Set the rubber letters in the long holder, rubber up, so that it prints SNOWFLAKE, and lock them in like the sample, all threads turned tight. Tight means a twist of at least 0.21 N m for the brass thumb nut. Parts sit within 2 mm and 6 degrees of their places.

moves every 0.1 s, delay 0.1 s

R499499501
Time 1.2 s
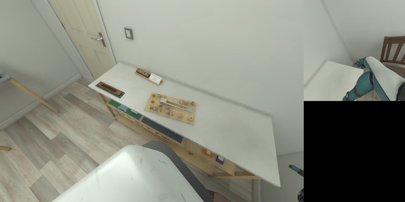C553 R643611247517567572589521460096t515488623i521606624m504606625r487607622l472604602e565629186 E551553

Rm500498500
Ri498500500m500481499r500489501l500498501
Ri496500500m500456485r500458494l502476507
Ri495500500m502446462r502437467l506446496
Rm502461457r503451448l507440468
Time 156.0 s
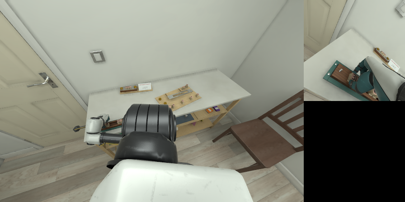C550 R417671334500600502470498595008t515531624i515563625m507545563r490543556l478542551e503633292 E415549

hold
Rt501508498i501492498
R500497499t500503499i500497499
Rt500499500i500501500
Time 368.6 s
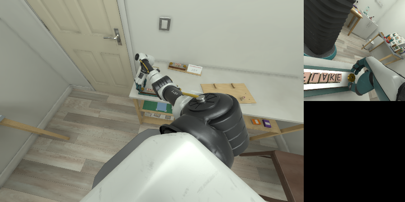C559 R485665378500600500439500420030t515524624i524569625m506569625r490540566l479539559e519600326 E457558

R500500498t500505500i500494500m500496500
R499503498
R499503498500505500500t500505500m500495500
R500500499500513500500t500503499i499498499m500499499
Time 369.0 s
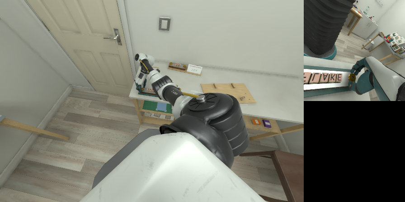C559 R484666378500600500439500421023t515527625i524565626m506566625r490540566l479539559e518600326 E457558

R501499499501527500500t501510498i499496499m500498499r500500498l500501498
R501499499501538500500t502515496i499493498m500495498r500500497l501500497
R501498498500546500500i499492498m500494498l501500497
R500498498500552501500t502514496i498490498m500492498r500500497l501501497
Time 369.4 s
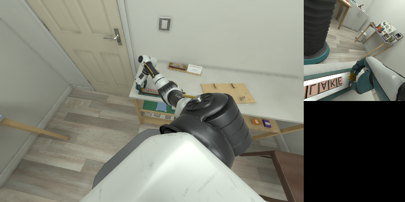C559 R485667378501600500418501442020t515530624i524565626m506565625r490540564l479539557e529608321 E457558

R500498498500554501500i498490497r500500497l501500498
R500498499501555501500r500500497l500500498
R500498499501555501500t502512497i498492498m500494498r500500497l500500498
R500498499501555500500t503511497i498493498l500500498
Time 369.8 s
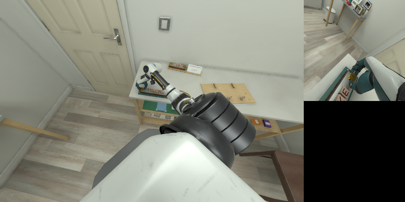C559 R484667378501600499400501509019t514530624i524564626m506565625r490540561l479539554e546617309 E457558

R500498499501555500500m499495498r500501497l500501498
R500499499500555500500t502510497i499493498m499496498
R500499499501555500500t501509497
R500498499501557499500t501509498r499501499l500501499
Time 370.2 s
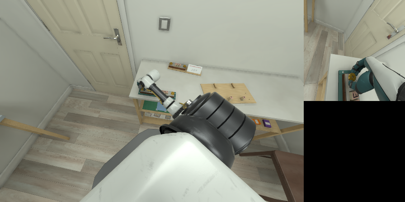C559 R484667378500600499432500573020t515529624i524565626m506564625r491541557l479540552e545625295 E457558

R500498499500560499500t501511498
R500499499500562499500t501513496i498491497m500495498r499501499
R500499499500563499500t501513496r500502499l500501500
R500499499500563498500t501512497i498492498
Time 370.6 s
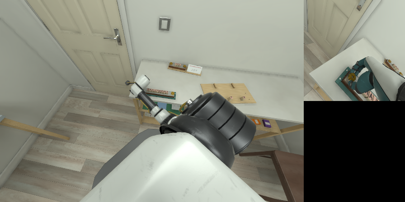C559 R485667378499600499504501600020t515529624i524564626m506564625r490542556l478541551e528628287 E457558

R500498500500563499500t501513497
R500498499500562499500t501514496
R500498499500562499500
R500498499500560499500t501514496i499493498
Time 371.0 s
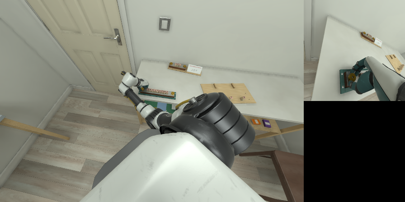C559 R485667378499600500577501564020t515528624i524564626m506563624r490543556l478542551e509622294 E457558

R501498499500555499500t501512497i499494498m500497499
R501498499500550500500t502512497i499493498
R501498498500536500500
R501498498500519500500t503512497i499494498
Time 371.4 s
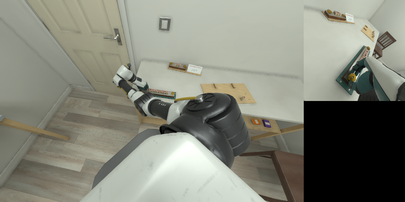C559 R485667378500600500600500495020t514529624i524564625m506564625r490543556l478542551e497607309 E457558

hold
hold
R501497498500492501500t502511497
R501495499500483501500t501505499i499498500m500499500
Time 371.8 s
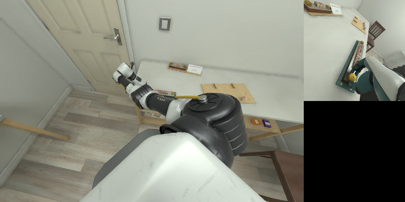C559 R485667378501600500598499478020t514528624i524564625m506564625r490543556l478542551e495601313 E457558

R501493499500467500500t500499500i500501500m500501500
R500492499500454500500t499498500i500502500m500503500
R500494498500444500500t499496500i500504500m500505500
R500497498501440500500m500503500
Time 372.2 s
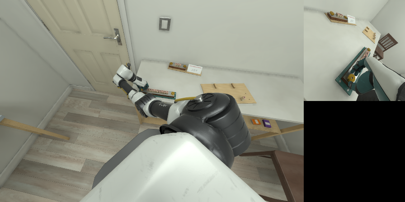C559 R485665378500600499597500525024t514526625i524565625m506566625r490543556l478542551e503616300 E457558

R500498499501438500500t500498500i500503500m500502500r500500503l500500502
R500499499501437500500r500498506l501498505
R500498500500437500500t501500500r500496505l501497505
R500499499500437501500m501501501r500498505l501498504
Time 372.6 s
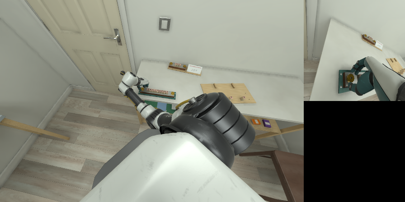C559 R485664378501600499557500582030t514524625i524569625m506569625r490543559l478541553e514625290 E457558

R499497499501438501500r500501503l500500503
R499498499501438501500r500501503l500500502
R499498499500439501500r500500502l500500502
R499498499500442502500
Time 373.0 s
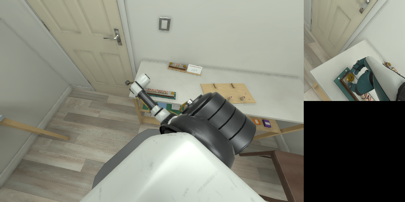C559 R485665378502600500477501597030t515524625i524569625m507570626r490541564l478540558e533628288 E457558

R499498499500443502500r500499501
R499498499499445502500
R498497500499445501500
R498497500499446501500
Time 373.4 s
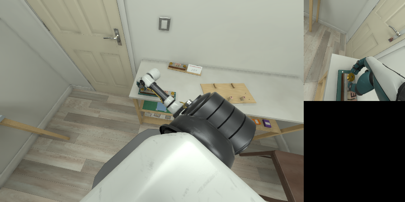C559 R484665378501600500412501547030t515524625i524569625m507570626r490540566l478539559e549620303 E457558

R498497500499446501500
R499497499499445501500
R499497499499445501500
R499498499499448501500
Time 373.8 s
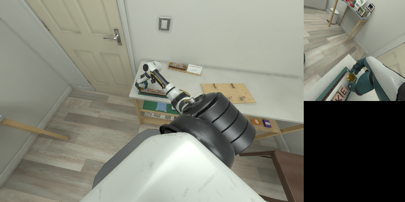C559 R484665378502600501401502485030t515524625i524569625m507570626r490540566l478539559e542614313 E457558

R498499499499453501500
R498499498499458500500
R498498497499470500500
R499497496
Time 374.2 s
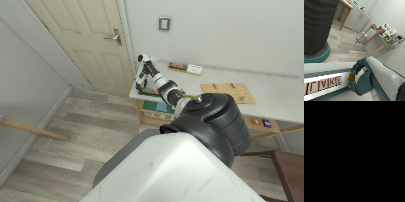C559 R485665378500600501429501429030t515524625i524569625m507570626r490540566l478539559e523604324 E457558

hold
hold
hold
R499500499t500506500i500495500m500494500
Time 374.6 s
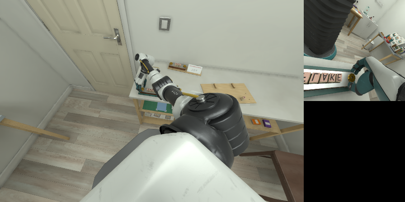C559 R484665378500600500439500421030t515524625i524569625m507570626r490540566l478539559e519600326 E457558

R499503499
R499503498500505500500t500506500i500495500
R501501498500513500500t500505499i499498499m500498499
R502499499501527500500t501511497i499495499m499496498r500500497l500500498
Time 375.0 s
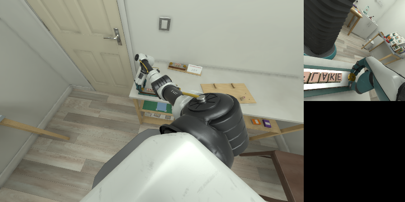C559 R484666378500600500438500422022t515528625i524566626m507565626r490540566l478539559e518600326 E457558

R501499499501538500500t502514496i499494498m499495497l501500497
R501499498500546500500t502512496i499493498m500494497r500500497
R500498498500552501500t502513496i498491497m500492497r500500497l501501498
R500498498500555501500t502514496i498490498r500500497l501500498
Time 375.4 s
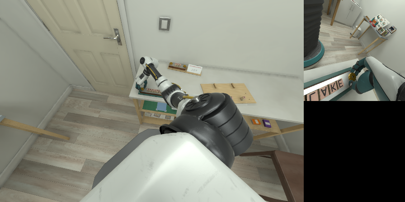C559 R484667378501600500407501464020t514530624i524565625m506565625r490540562l479539556e538613316 E457558

R500498498500556501500r500500497l500500498
R500498498500556501500
R500498498501555500500i499491497m500493498r500501497l500500498
R499498498501554500500
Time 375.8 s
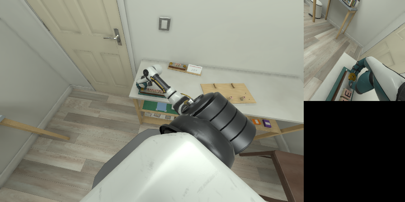C559 R484667378501600499404501527020t514530624i524565626m506564625r490540560l479540554e548619305 E457558

R499498499501555500500t502512497i499492498m500494498l500501498
R499498499501556500500i498493498r499501499
R500498499501557499500t502511497r499501499l500501499
R500499499501560499500m500495498l500501499
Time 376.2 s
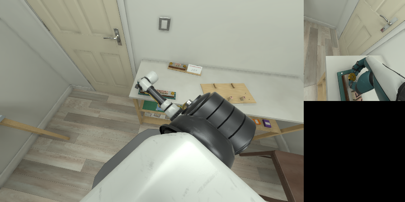C559 R484667378500600499446501584020t514529624i524565626m506564625r490541557l479541552e542627292 E457558

R500499499501562499500i499494498r500501499
R499498499500563499500
R499498499500563499500
R500498499500563499500t502513496i499493498r500501499
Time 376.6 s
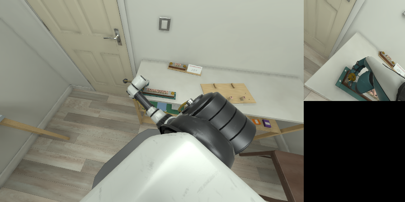C559 R485667378499600499524501597020t515529624i524565625m507564625r490542556l478542551e523628287 E457558

R500498499500563499500t502514496m499495498
R500498499500563499500t503515496i499492498m499494498
R500498499500562499500t503516496
R500498499500556499500m500494498
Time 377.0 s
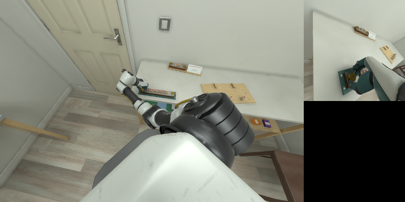C559 R485667378499600500588501547020t514529624i524564625m506564625r490543556l478542551e505619297 E457558

R501498499499551499500
R501498499499537500500
Rt503513496i498493498m500495498
R501498498500505500500i498494498
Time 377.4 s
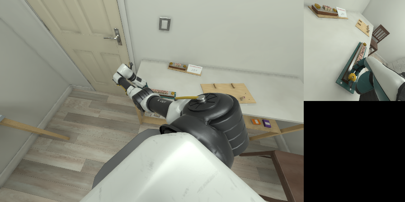C559 R485667378500600500599500483020t514529624i524564625m506564625r490543556l478542551e495603312 E457558

Rt504513497
hold
R501498499500498500500t502509498i499496499m500497499
R501496499500492500500t500502499i500499500m500499500
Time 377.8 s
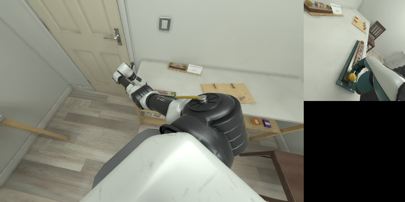C559 R485667378500600500598500479020t515528624i523564625m506563625r490543556l478542551e495602313 E457558

R501494499500482500500t499499500i500501500m500502500
R500492499500465500500t499497500i500504500m500504500
R500492499500451500500t499497500m500504500
R500495497500443500500
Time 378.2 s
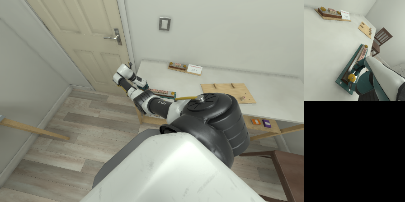C559 R485665378500600500600500502025t514526625i523566625m506566625r490543556l478542551e498609307 E457558

R500497498500440500500t501499500m500502500r500499502l500499501
R500498498500438500500i500501500r500498506l501498505
R500498499501438500500r500499504l500499504
R500499499501438500500r500499506l500499503
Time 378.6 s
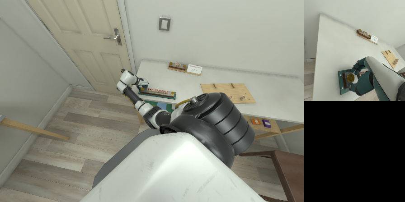C559 R485664378500600499562501578030t514524624i523569625m506569625r490541559l478540554e515625290 E457558

R500499500501438500500r500499505l500500502
R500498500501438501500r500499505
R500498499500439501500r500500502l501500502
R499498499500441501500r500500501
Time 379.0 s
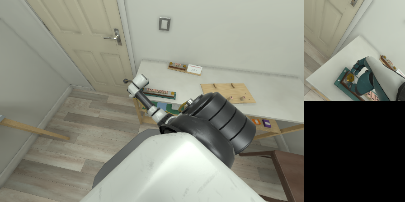C559 R485665378501600500484500599030t515524624i523569625m506569625r490540565l478540557e534628289 E457558

R499498499500442501500l500500502
R499498499499444501500
R499498500499445501500
R498498500499447501500
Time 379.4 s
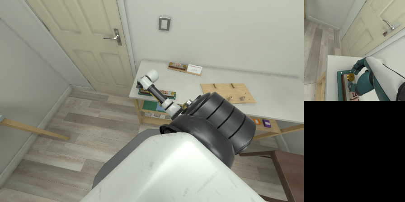C559 R485665378502600501425501567030t515524624i523569625m506569625r490540566l478540559e546624296 E457558

R499498500499447501500l501499501
R499498499499446501500
R499498499498445501500
R499498499498445500500
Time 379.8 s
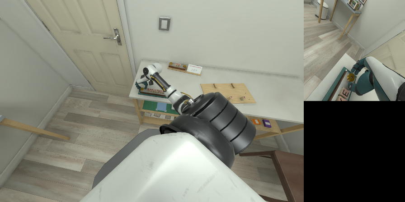C559 R484665378501600501400501501030t515524624i523569625m506569625r490540566l479539560e546616310 E457558

R498498499498449500500
R498499498499454500500
R499499498499460500500
R500497497499474500500
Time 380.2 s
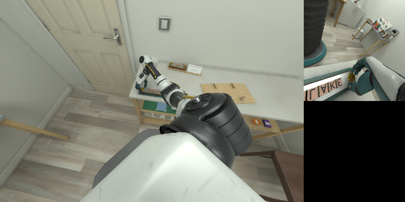C559 R484666378501600501422501438030t515524624i523569625m506569625r490540566l479539560e527607322 E457558

hold
hold
hold
hold
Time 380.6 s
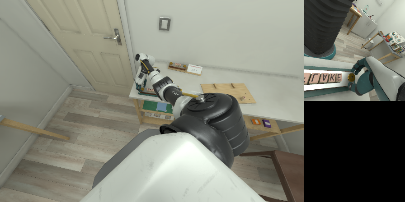C559 R485665378500600500438500422030t515524624i523569625m506569625r490540566l479539560e519601325 E457558

R499501498500499500500t500505500i500496500m500495500
R498504498500500500500
R499503498499505500500t500505500i500495500m500495500
R500500498500514500500i500499500m500499500
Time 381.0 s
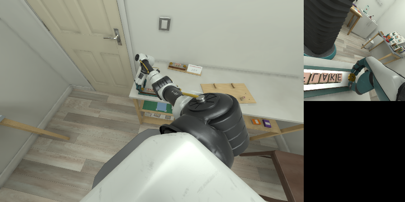C559 R484666378500600500438500421024t515527625i523566625m506565625r490540566l479539560e518600326 E457558

R501499498500527500500t501509497i500498499m500498498r500500498l500501498
R501499498500537500500t502515495i499494498m500495497r500500497l500500497
R501498498500545500500t503515495m500494497r500500497l501500497
R500497498500551500500t503514496i499492498m500493498r500500497l501500497
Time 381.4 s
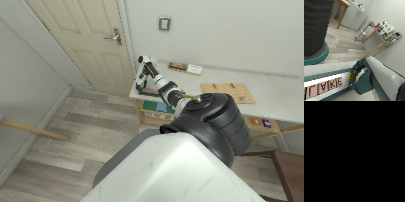C559 R484667378501600500417501444021t514529624i524566625m506565624r490540564l479539558e529608321 E457558

R500497498501555501500t503513497r500500497
R500497498501556501500r500500497l500500498
R500497498501554501500r500500497l500500498
R499498498500555501500
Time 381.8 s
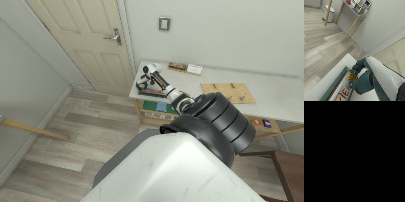C559 R484667378501600500401501510020t514530624i524566625m506564625r490540561l479539555e546617308 E457558

R499498499501555500500t504513496r500501498l500501498
R499498499501556500500
R499498499501556500500
R498498499501557500500t503514496r499501499l500501499
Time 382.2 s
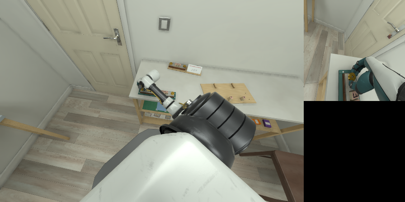C559 R484667378500600499432501573020t514530624i524566625m506563625r491540558l479540552e545625295 E457558

R498498499501559499500
R498498499500562499500
R499498499500563499500m500495498r500501499l500501499
R499498500500564499500
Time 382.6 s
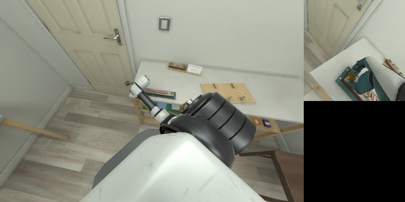C559 R484667378499600499503501600020t514530624i524566625m506563625r490541557l478541552e528628287 E457558

R499498500500563498500
R499498500500563498500
R499498500500563498500
R500498500500561499500
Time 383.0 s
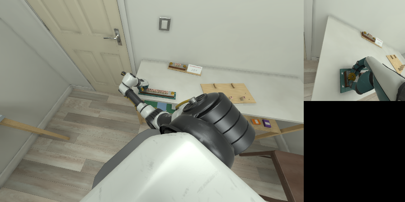C559 R485667378499600499576501565019t514529624i524565625m506563624r490542556l478542551e509622294 E457558

R500497500500557499500t505514496r500501499
R501498500500552499500
R501498499500536499500
R502497499500518500500
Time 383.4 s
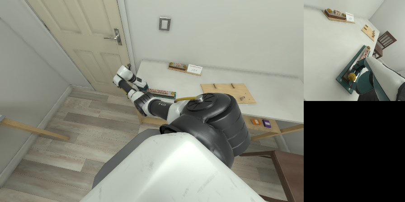C559 R484667378500600500600500495019t514529624i524565625m506563624r490543556l478542551e497606309 E457558

hold
R501497499500501500500
hold
R501498500
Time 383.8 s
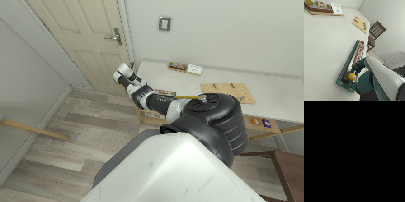C559 R484667378500600500598500479020t514529624i524565625m506563624r490543556l478542551e495602313 E457558

hold
hold
R501495500500493500500t504512497i499494498m500496499
R501493500500484500500t502504499i499498499m500499499
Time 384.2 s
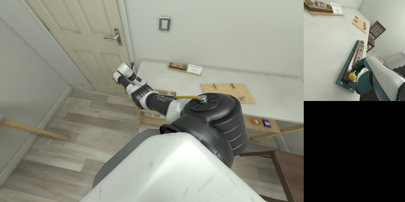C559 R484667378500600500598500479020t514529624i524565625m506563624r490543556l478542551e495602313 E457558

R501493499500469500500t500499500i500501500m500501500
R501492499501456500500t499497500i500502500m500503500
R500493498501445500500t499497500i500503500m500504500
R500495498500438500500t499498500i500502500
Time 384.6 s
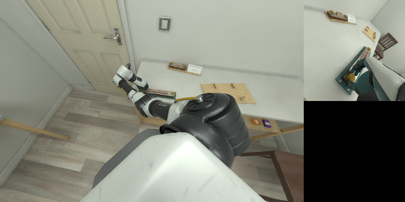C559 R485665378499600500597501524024t515527624i524567625m506566625r490543556l478542551e503616300 E457558

R500498498500436499500t500498500i500501500m500502500r500499502l500499501
R500499499501434500500m500502500r500498506l501498505
R500499500501435500500r500499504l500498504
R500499500501435500500i500501500r500499507l501498506
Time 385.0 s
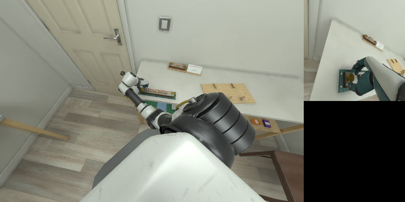C559 R484665378500600499555501583028t515525624i524569625m506568625r490541558l478541552e514625290 E457558

R500499499500436501500
R500498499500438501500m500500501r500499504l501500504
R499498499500440501500r500500502
R499499499500441501500l500500501
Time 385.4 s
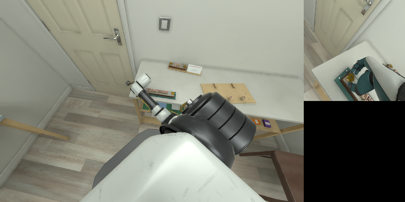C559 R485665378501600500474501596030t515524624i524570625m506569625r490540565l479539559e534628289 E457558

R499499499499443501500
R499498500499444501500
R499498500499445501500
R499499500498445501500
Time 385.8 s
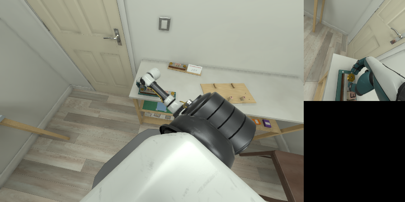C559 R484665378502600501414501551030t515524624i524570625m506569626r490540566l479539560e548622300 E457558

R499498500498446501500
R499498500498446501500
R499499499499447501500
R499500498499449501500
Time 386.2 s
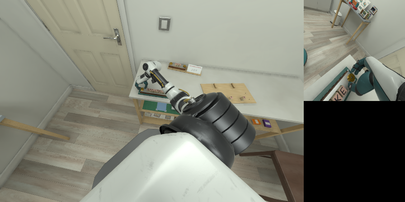C559 R484665378501600501402501480030t515524624i524570625m506569626r490540566l479539560e541614314 E457558

R499499497499462500500
R499497497498481500500
hold
hold
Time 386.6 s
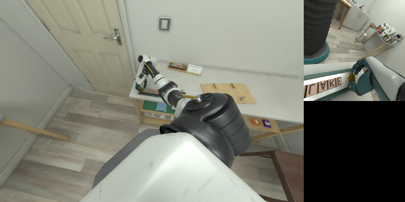C559 R484666378500600500424500435030t515524624i524570625m506569626r490540566l479539560e526606322 E457558

hold
R500500499t500504500i500496500m500495500
R499502499
R500503498t500504500i500496500m500494500
